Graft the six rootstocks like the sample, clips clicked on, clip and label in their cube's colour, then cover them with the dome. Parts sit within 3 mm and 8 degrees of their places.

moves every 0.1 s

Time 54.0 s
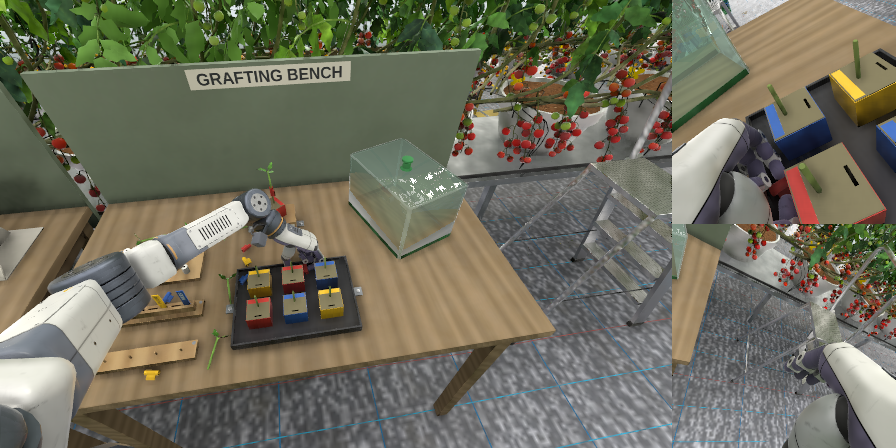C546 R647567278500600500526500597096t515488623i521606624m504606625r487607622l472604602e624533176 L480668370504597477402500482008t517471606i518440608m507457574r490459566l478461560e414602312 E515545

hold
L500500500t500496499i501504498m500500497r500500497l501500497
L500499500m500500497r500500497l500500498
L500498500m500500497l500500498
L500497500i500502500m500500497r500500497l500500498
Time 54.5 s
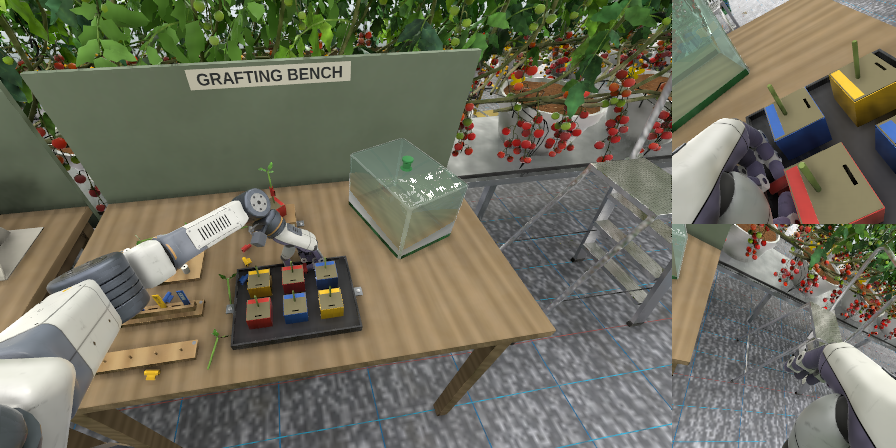C546 R647567278500600500526500597096t515488623i521606624m504606625r487607622l472604602e624533176 L480667370504597477402500483005t518469607i519442607m507456569r490460562l479461555e414602312 E515545

L500495500t500499499i500501501m500500497l500499498
L500492500t500499498r499499498l500499499
L500489500m500499500r499499500l500499500
L501485500m500500501l500500501
L500485500e494491503
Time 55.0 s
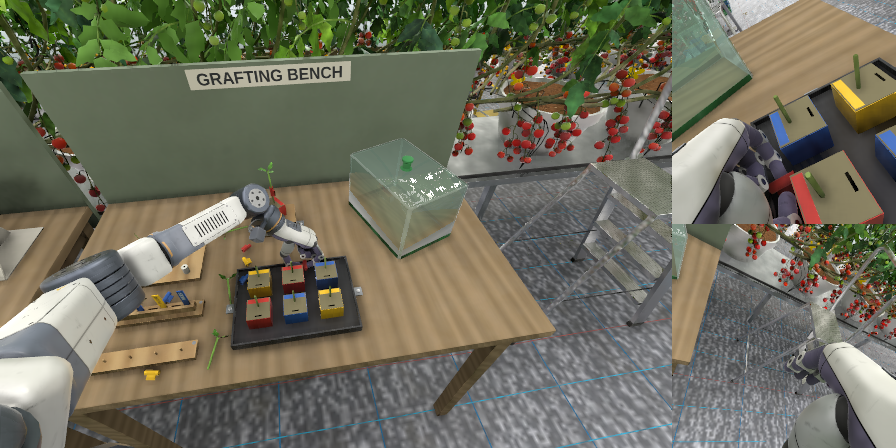C546 R647567278500600500526500597096t515488623i521606624m504606625r487607622l472604602e624533176 L480664370505597477402500482006t518469607i518441608m507456567r490459560l478460554e412601312 E515545

L500486500
L499490500
hold
hold
hold
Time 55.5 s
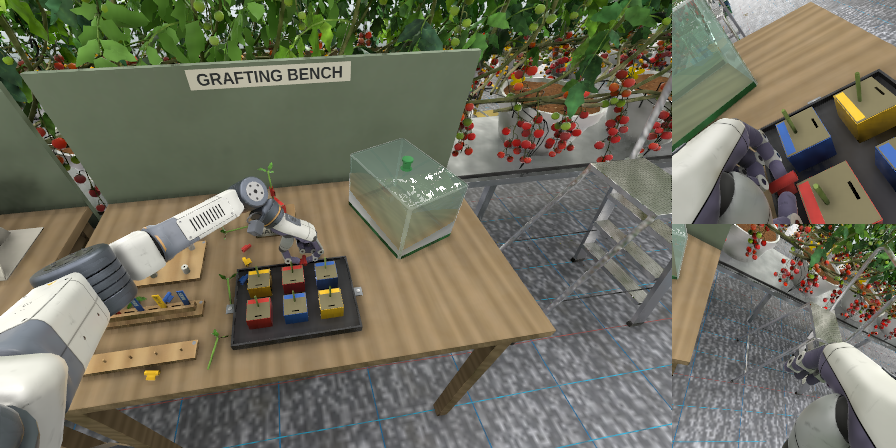C546 R647567278500600500526500597096t515488623i521606624m504606625r487607622l472604602e624533175 L480659370504597477402500482005t518469607i518441608m507456568r490459560l478460554e410599313 E515545

L499496505500494500500
L497492511499487499500
L493493522499476499500
L490499531499468499500
L488508536500464499500
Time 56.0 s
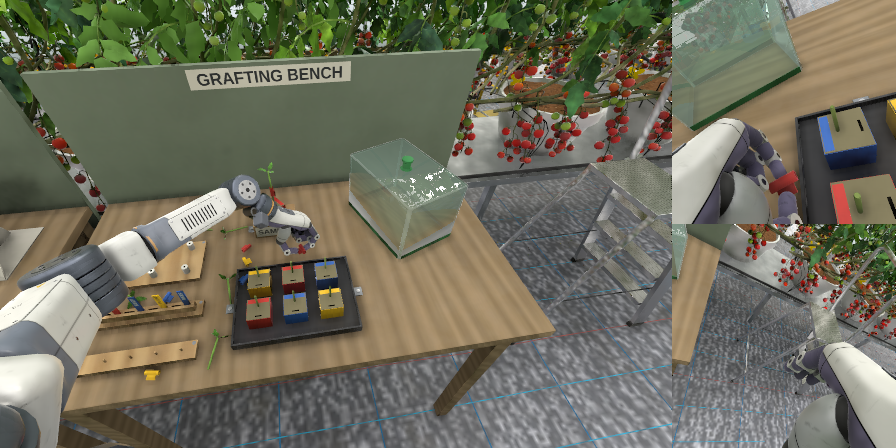C546 R647567278500600500526500597096t515488623i521606624m504606625r487607622l472604602e624533176 L477657379513597478413501451005t518469607i518441608m507456568r490459560l478460554e408598312 E515545

L488515536500465499500
L490524528500471499500
L494529518500479499500t500498498
L498527508500488500500i500503499m500500499r500500499
L500521503i500502499l501500499
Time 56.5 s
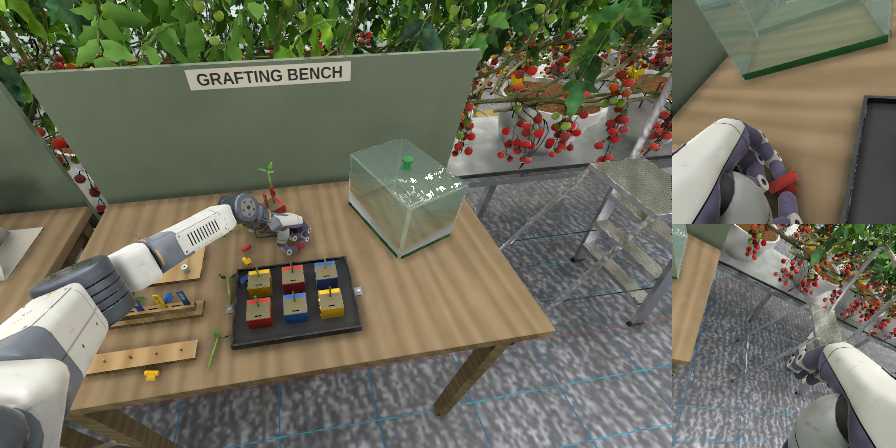C546 R647567278500600500526500597096t515488623i521606624m504606625r487607622l472604602e624533175 L474668389521596484437501423005t518469606i518441608m507456567r490459560l478460554e410602310 E515545

L500511501
Lt500499499
Lm500500501r500500501l500500501
Lt500498498
Li500503499m500499500r500499500
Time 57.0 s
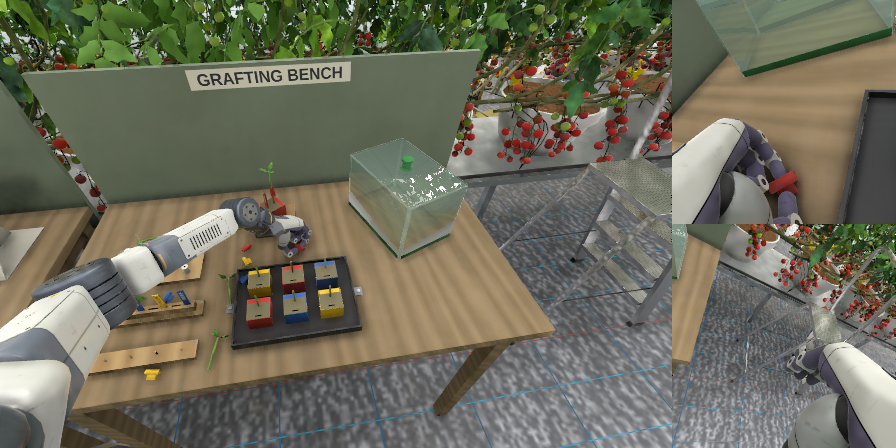C545 R647567278500600500526500597096t515488623i521606624m504606625r487607622l472604602e624533176 L474670390521597486437502422005t518468606i518441608m507456568r490459560l479460554e410603310 E515545

Lt500499499i500501500m500500499r500500499l500499500
L499502501t500501500i500501500l500500499
Lt500503500i500498500
Lt500505500i500496500
Lt499509501i498488500m500500502r500500502l500500502
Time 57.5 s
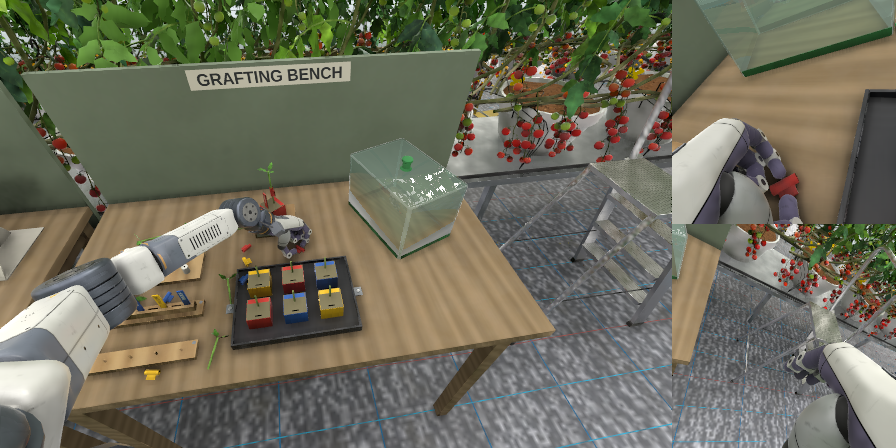C545 R647567278500600500526500597096t515488623i521606624m504606625r487607622l472604602e624533176 L474670390521597486437502422011t518473607i518438608m507456567r490459559l478460553e410603310 E515545

Lt499506501m500500505r500500503l501502503
Lt499503500m500500506r500500504l501502504
Li500498500r500499503l501501505
Lt500500499m499500503r500500502
Lr500500502l500499504
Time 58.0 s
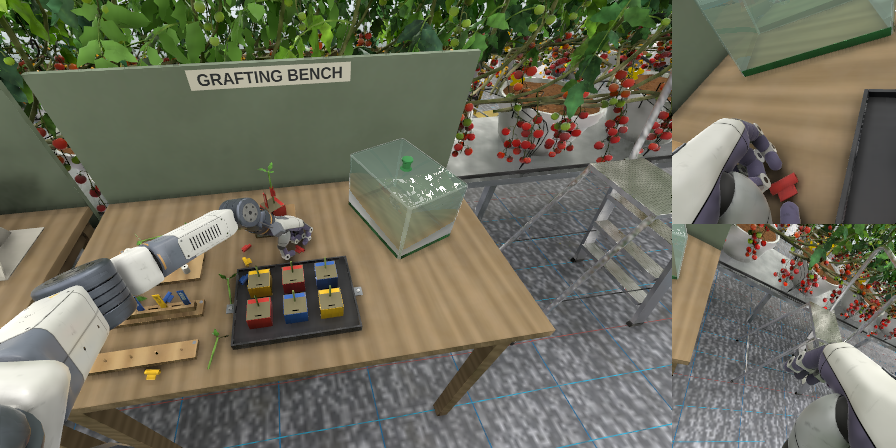C545 R647567278500600500526500597096t515488623i521606624m504606625r487607622l472604602e624533176 L474670390521597486437502422020t517477607i517428608m506457573r490459564l480462559e410603310 E515545

L499496502l499499504
L499487502r500501502l499498504e495491504
L500473502501500502500
L500462501505499508500
L502465499509498515500
